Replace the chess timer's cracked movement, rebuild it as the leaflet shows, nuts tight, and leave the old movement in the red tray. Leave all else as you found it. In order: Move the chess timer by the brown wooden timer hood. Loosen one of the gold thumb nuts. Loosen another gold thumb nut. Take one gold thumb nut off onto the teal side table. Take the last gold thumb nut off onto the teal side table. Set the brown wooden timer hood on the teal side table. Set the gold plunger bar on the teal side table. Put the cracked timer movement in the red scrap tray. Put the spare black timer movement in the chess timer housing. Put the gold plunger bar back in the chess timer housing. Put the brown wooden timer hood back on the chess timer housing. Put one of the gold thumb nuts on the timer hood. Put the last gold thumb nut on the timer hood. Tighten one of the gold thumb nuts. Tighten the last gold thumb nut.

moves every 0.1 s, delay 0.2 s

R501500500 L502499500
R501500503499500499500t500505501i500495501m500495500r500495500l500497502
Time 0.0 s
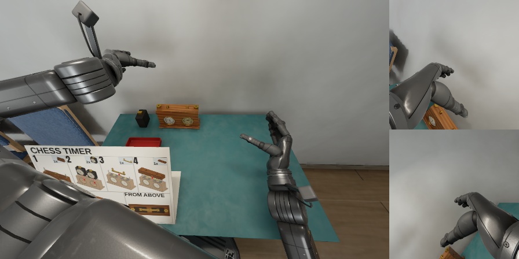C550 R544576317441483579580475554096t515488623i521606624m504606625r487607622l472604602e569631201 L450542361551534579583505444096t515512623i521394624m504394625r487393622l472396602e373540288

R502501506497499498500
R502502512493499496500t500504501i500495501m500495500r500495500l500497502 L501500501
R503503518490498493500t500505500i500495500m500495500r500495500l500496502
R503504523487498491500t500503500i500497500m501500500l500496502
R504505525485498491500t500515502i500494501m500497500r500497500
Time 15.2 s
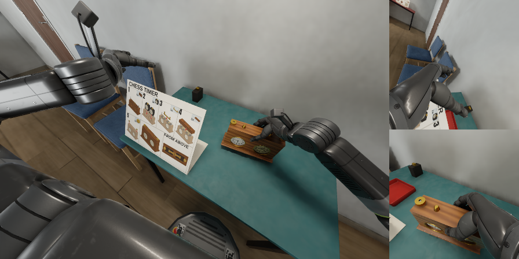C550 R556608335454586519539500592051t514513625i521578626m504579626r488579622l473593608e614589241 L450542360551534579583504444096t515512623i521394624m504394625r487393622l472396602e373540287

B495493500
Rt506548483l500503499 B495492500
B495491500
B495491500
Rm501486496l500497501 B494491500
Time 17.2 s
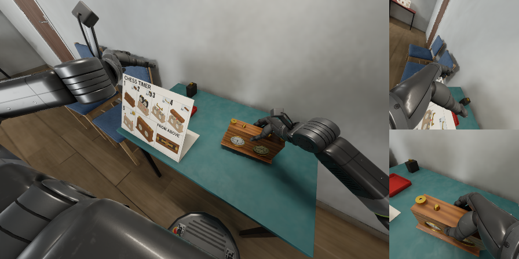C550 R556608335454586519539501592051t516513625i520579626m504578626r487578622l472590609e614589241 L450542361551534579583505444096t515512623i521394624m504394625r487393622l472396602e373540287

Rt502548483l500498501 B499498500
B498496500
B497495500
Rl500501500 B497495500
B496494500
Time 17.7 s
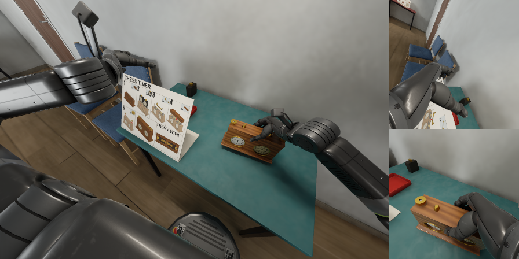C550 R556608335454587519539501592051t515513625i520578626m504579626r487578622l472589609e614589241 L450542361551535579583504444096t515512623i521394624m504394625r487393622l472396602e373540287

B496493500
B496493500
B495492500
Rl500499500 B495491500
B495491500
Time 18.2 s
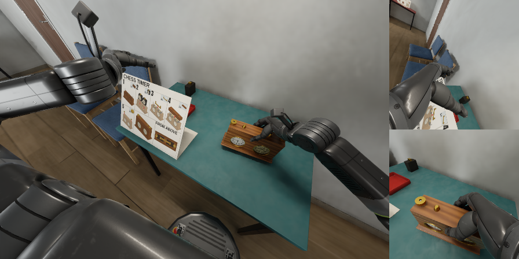C550 R556608335454586519539501592051t514513625i520578626m504579626r487579622l472590609e614589241 L450542361551534579583504444096t515512623i521394624m504394625r487393622l472396602e373540287

Rr500494499l500497501 B494491500
B494491500
B494491500
Rt505548483l500501500 B495491500
B495492500
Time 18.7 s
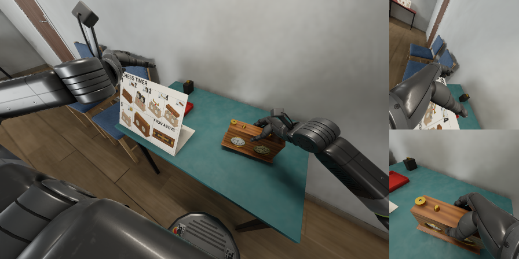C550 R556608335454586519539501592051t514513625i520578626m504579626r487579622l472588609e614589241 L450542361551534579583505444096t515512623i521394624m504394625r487393622l472396602e373540287

B495492501
B495492500
B496493500
B496494500
B496494500
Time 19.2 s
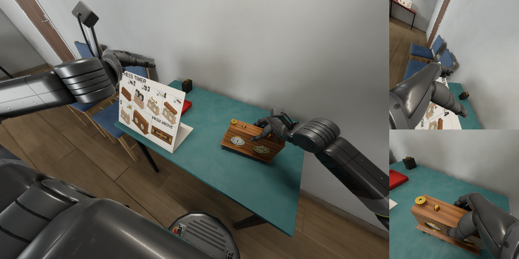C550 R556608335454586519539501592051t515513625i520578626m504579626r487579622l472589609e614589241 L450542361551534579583505444096t515512623i521394624m504394625r487393622l472396602e373540287

B497495500
B498497500
B499498500
hold
B499499500
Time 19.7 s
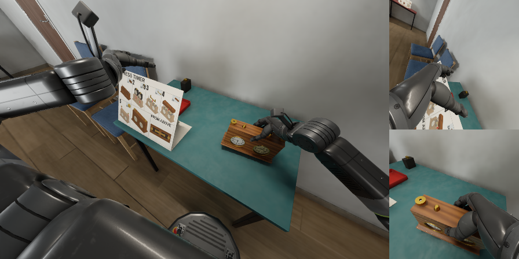C550 R556608335454586519539501592051t515513625i520578626m504579626r487579622l472589609e614589241 L450542361551534579583505444096t515512623i521394624m504394625r487393622l472396602e373540287

B499499500
B499498500
B498496500
B497494500
B496494500
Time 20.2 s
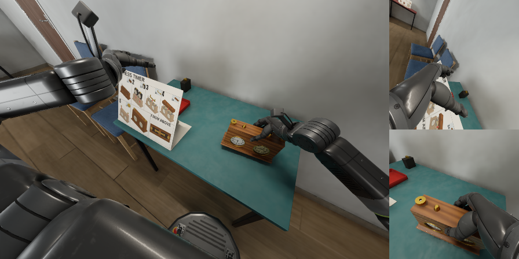C550 R556608335454586519539501592051t515513625i520578626m504579626r487579622l472589609e614589241 L450542361551534579583504444096t515512623i521394624m504394625r487393622l472396602e373540287

B495493500
B495492500
B495491500
B495491500
B494491500
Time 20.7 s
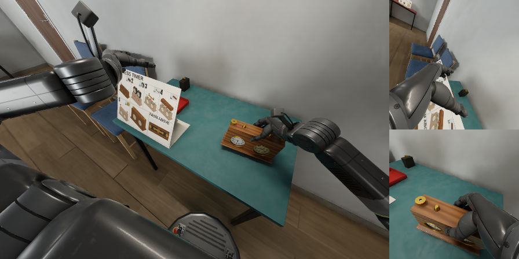C550 R556608335454586519539501592051t515513625i520578626m504579626r487579622l472589609e614589241 L450542361551534579583504444096t515512623i521394624m504394625r487393622l472396602e373540287

B494492500
B495492500
B496493500
B496494500
Ri501473493m500487496l499499500 B497495500
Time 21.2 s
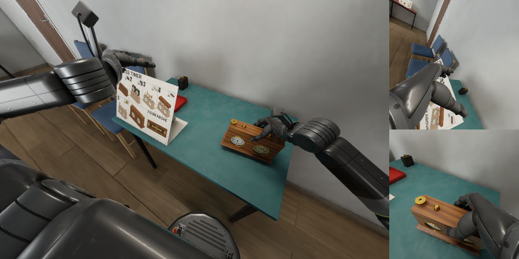C550 R556608335454586519539501592051t515513625i520578626m504579626r487579622l472589609e614589241 L450542361551534579583505444096t515512623i521394624m504394625r487393622l472396602e373540287

B498496500
B499498500
hold
hold
R492495498
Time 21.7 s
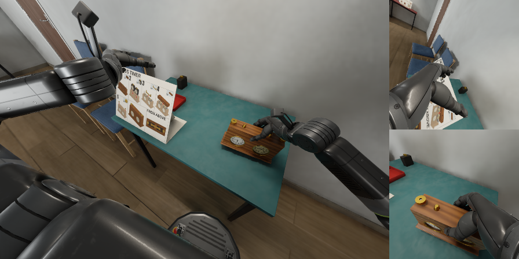C550 R556608335454586519539501592051t516513625i521578626m504578625r487578622l472587610e614589241 L450542361551534579583505444096t515512623i521394624m504394625r487393622l472396602e373540287

R483495497
R468494495501499499500
R461496495
R469505496t503548483r501494500l499503499
R486515497
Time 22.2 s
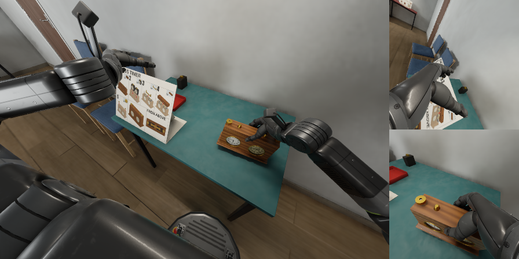C550 R549607334454587519539500592051t516513625i521578626m504578625r487578621l472587610e611590245 L450542361551534579583505444096t515512623i521394624m504394625r487393622l472396602e373540287

R498514498
R501506498
R502501498
hold
hold
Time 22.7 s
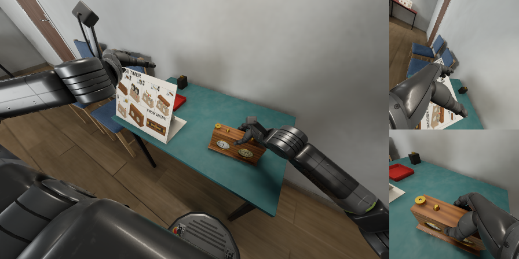C550 R540613334455587520538499592051t516513625i521578626m504578625r488578622l473589609e607595247 L450542361551534579583505444096t515512623i521394624m504394625r487393622l472396602e373539287

hold
Rt501548483l499500500
R503502498t500538490i500479496m500491498r500495499
Rt500513498i500493499m500497499r500498500l499500500
R503501498t500499500i500501500m500501500r500501500l500501500
R503499498i500502500r500502500l500502499
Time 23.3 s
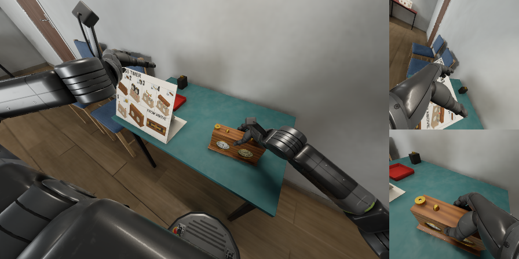C550 R540613334455587520538499592051t516512625i522578626m504578625r488578622l473589609e607595247 L450542361551534579583504444096t515512623i521394624m504394625r487393622l472396602e373539287

R503497498t500499500i500502500m500502500r500503500l499503499
R502493498i500502500m500503500r500503500l499503499
R501487499t500496499i500505500m500506500r500505500l500505498
R500477500t499492499i500510500m500510500r500510500l500509496e503488509
R500469500t499489500i500514500m500514500r500514500l500511495e503484512
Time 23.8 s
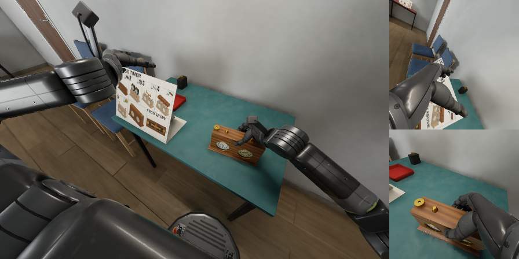C550 R541611334454587520539499592058t516509625i522581626m504581625r488581622l472592608e607595247 L450542361551534579583505444096t515512623i521394624m504394625r487393622l472396602e373540288

R501471499t499493500i499509500m500509500r500509499e502486510
R501479499t500498501i499503500m500503500l500503499e501490507
R500490499t500501500l499500500
R500496499l500498501
Rt500501500l500498501
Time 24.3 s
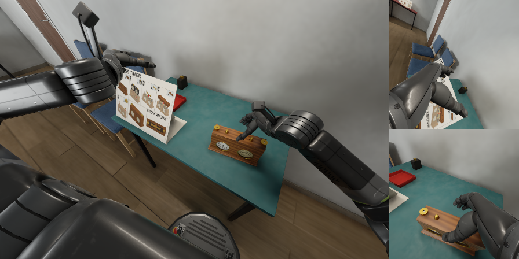C550 R541599334454587520539499592081t515499625i521594626m504594625r488594621l472603603e608589252 L450542361551534579583505444096t515512623i521394624m504394625r487393622l472396602e373540287

Rl500497502
Rl500497502
Rl500497502
Rl500496502
R502500500
Rl500498501
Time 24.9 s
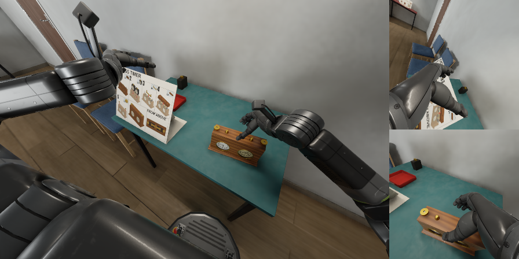C550 R541599334454587520539500592079t515500625i521594626m504594626r488594621l472598606e608588252 L450542361551534579583505444096t515512623i521394624m504394625r487393622l472396602e373540287

hold
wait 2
L500499499500500501500
L499500499499500502500
L498501500498500503500
L498502500497501504500e499505499
